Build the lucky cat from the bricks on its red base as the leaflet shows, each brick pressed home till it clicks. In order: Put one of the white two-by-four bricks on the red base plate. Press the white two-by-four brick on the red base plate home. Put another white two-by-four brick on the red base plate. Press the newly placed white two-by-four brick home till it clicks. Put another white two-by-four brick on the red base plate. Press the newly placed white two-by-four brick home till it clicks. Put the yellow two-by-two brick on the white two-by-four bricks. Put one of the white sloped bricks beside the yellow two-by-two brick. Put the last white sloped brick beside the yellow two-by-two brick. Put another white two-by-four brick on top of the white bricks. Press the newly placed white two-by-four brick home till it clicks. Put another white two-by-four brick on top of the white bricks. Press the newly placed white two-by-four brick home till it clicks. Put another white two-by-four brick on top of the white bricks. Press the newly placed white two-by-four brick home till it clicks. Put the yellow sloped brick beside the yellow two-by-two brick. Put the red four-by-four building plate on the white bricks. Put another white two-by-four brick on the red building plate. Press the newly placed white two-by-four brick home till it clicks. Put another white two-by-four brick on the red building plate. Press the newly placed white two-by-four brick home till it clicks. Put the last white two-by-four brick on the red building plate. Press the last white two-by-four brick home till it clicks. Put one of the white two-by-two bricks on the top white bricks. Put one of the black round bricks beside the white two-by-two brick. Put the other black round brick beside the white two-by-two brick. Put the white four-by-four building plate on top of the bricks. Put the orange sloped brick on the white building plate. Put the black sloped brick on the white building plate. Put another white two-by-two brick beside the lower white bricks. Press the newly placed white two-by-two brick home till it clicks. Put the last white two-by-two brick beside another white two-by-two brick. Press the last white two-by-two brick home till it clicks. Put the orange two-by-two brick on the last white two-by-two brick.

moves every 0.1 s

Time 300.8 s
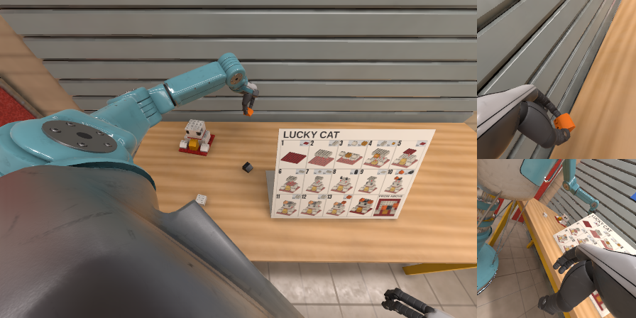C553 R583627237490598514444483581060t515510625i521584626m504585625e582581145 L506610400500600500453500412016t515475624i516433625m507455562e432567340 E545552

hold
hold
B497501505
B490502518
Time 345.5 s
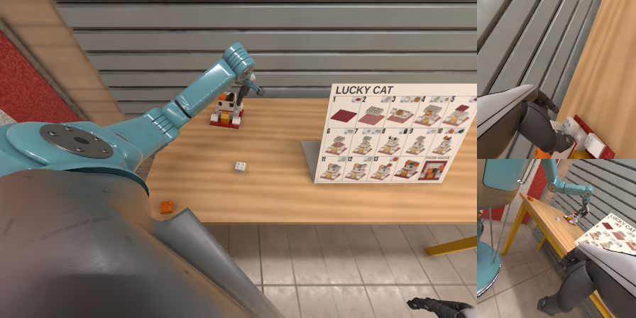C553 R588612237483599502456491589039t515509625i515582625m506543575e588574147 L500597398483596520455510411032t516485624i515421626m506456574e441579334 E545552

R535473521487513509500t500506500i500495500 L508494442503525486500
R531480519489511508500i500496500 L508496441502526485500
R522491513493507505500t500503500 L508498442501526485500
R513500508497504502500t500503500 L508499443499525486500
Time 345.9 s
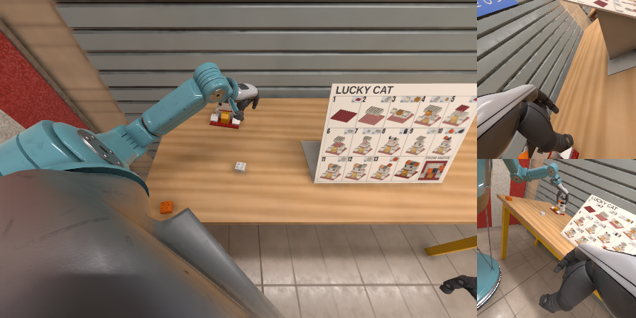C553 R599605244473596491469500595032t515513625i515578625m506543575e596575161 L504595373512596525430526434032t516485624i515421626m506456574e420584324 E545552

R506503503499502501500t500499500 L507501449498521487500
Rt500506499i500493499m500500499 L506504458498516490500
Rt500502500i499500500m501500500 L505508472499510494500
Rt500505500i500496500m500500499 L503509484499505497500
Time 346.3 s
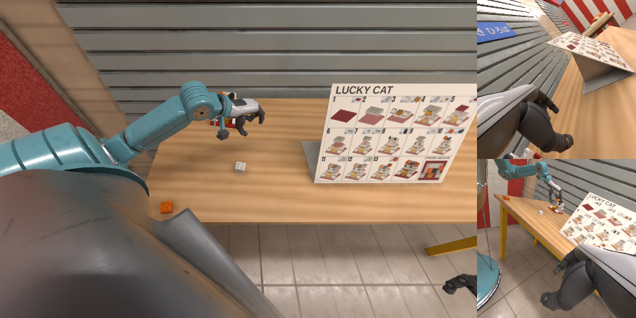C553 R600606244472596491470500596027t515517624i515575625m506543574e596575163 L507597357528594519421534449032t516485624i515421626m506456574e411586315 E545552

Rt500499500i500503500m500500501 L501506493
Rt500499500i500502500
hold
hold
E498500
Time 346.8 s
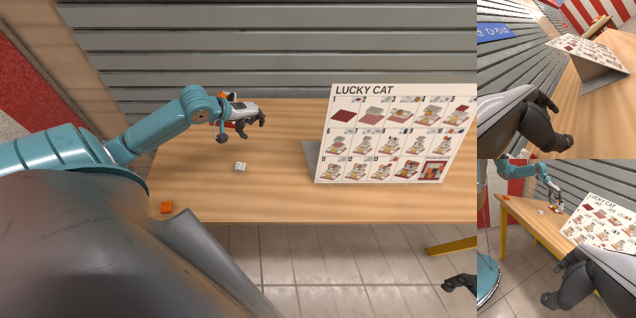C553 R600606244472596491470500596029t515516624i515577625m506543575e596575162 L507598356529594518421534449032t516485624i515421626m506456574e410587313 E545552

E484499
Rm500500499 E458498
E426497
E395495
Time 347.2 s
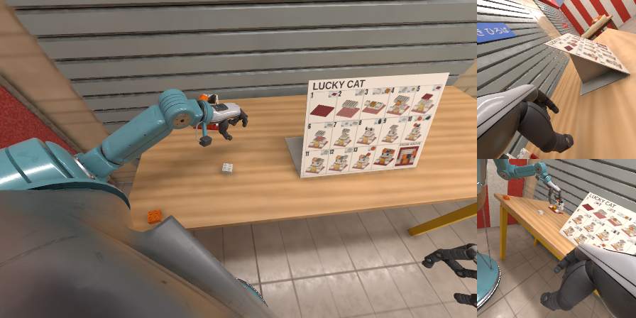C553 R597606260474596487456500590029t515516624i515577625m506543574e605575179 L488598357525594523430534437032t516485624i515421626m506456574e398587299 E536552

E371494
E357494
E355494
E363494
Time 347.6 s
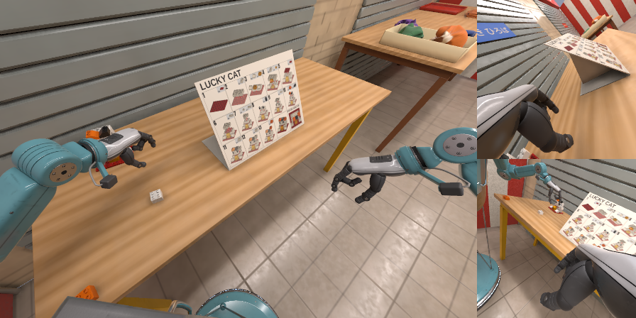C551 R562606312485596474413500550029t515516624i515577625m506543574e615576250 L418599331508594533477534409032t516485624i515421626m506456574e376587233 E502550

E383495
E412496
E447498
hold
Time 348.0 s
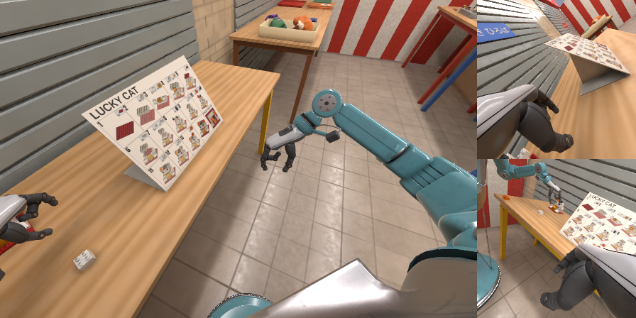C550 R521607333498596471400500508029t515516624i515577625m506543574e595576299 L383599289494594533518534408032t516485624i515421626m506456574e386588182 E477549

hold
hold
hold
hold
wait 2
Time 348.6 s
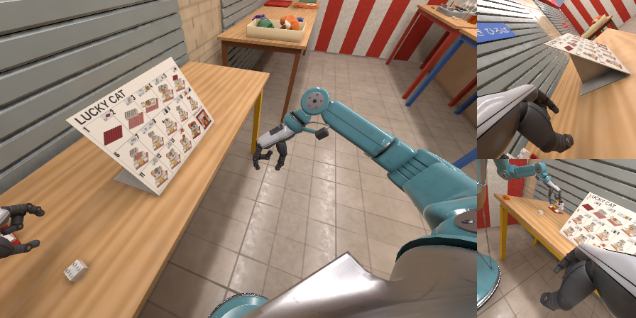C550 R518607334499596471400500505029t515516624i515577625m506543574e593576302 L381599285492594533521534408032t516485624i515421626m506456574e388588179 E475549

B500501504
B500502512
B500502522
B499503531
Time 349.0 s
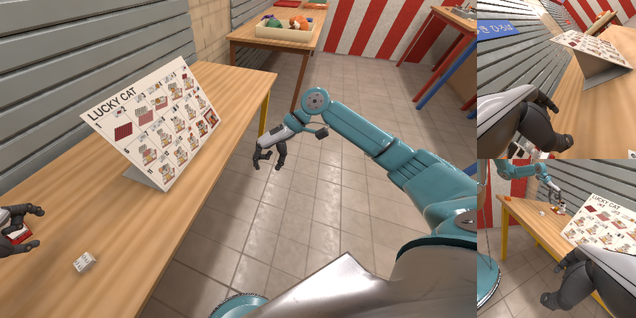C550 R518607334499596471400500505029t515516624i515577625m506543574e594576301 L381599285492594533521534408032t516485624i515421626m506456574e388588180 E475549

B499504539
B499504547
B499505554
B498506560
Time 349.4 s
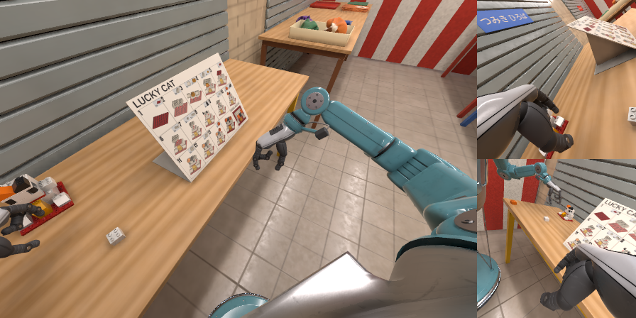C550 R518607334499596471400500505029t515516624i515577625m506543574e595576300 L381599285492594533521534408032t516485624i515421626m506456574e387588182 E475549

B498506566
B498507571
B498507574
B498507577
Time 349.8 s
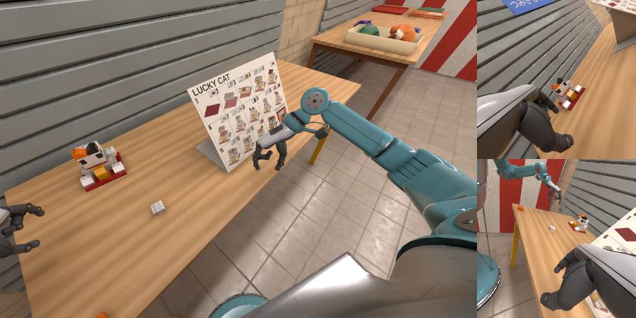C550 R518607334499596470400500505029t515516624i515577625m506543574e596576300 L381599285493594533521534408032t516485624i515421626m506456574e388588183 E475549

R500500500 B498507578
B498508579
B497508578
B497507576
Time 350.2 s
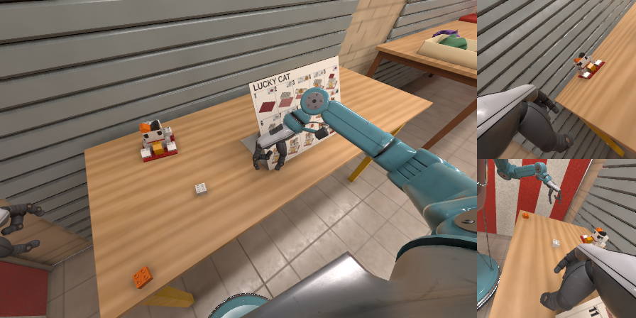C550 R518607334499596470400500505029t515516624i515577625m506543574e596576300 L381599285493594533521534408032t516485624i515421626m506456574e388588183 E475549

L501500500 B498506573
B499506569
B499506564
B498506558
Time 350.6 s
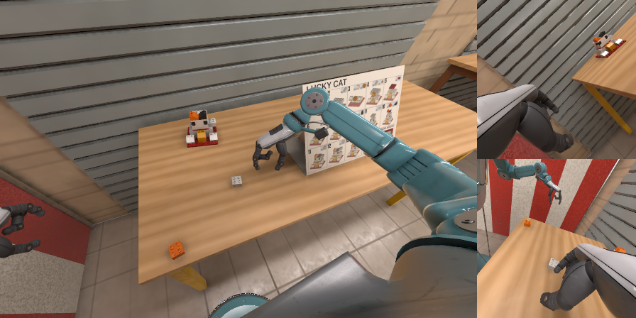C550 R518607334499596470400500505029t515516624i515577625m506543574e595576300 L381600285493594533521534408032t516485624i515421626m506456574e388588182 E475549

B498505551
B499504544
B499504536
B499503527
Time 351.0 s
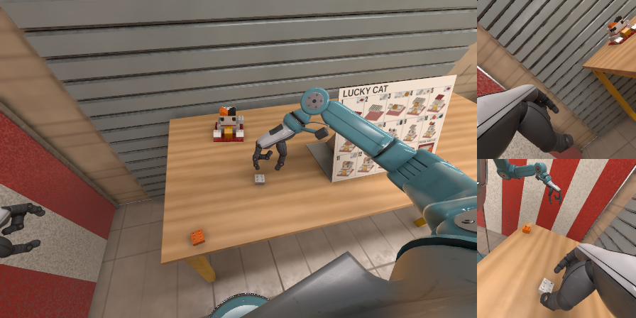C550 R518607334499596471400500505029t515516624i515577625m506543574e594576301 L381600285493594533521534408032t516485624i515421626m506456574e388588180 E475549

B500502518
B500501509
hold
hold
